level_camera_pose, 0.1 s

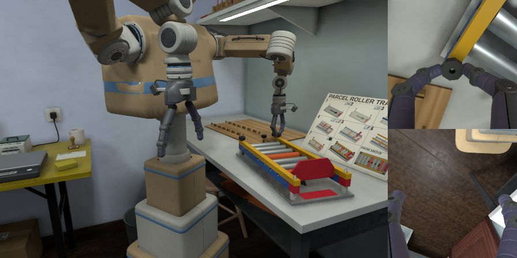R -32 183 603, 0 100 0, 59 0 81, 126, tips 0 -74 146, 0 74 147. L 381 330 1185, 1 100 0, -71 1 -71, 22, tips 0 20 145, 0 -19 146. Base. Camera 428, -1 24 97, 100 3 0
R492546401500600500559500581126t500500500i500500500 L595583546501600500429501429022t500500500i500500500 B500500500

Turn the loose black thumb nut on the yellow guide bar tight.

L595582546501600499405501468008t500475489i500534482
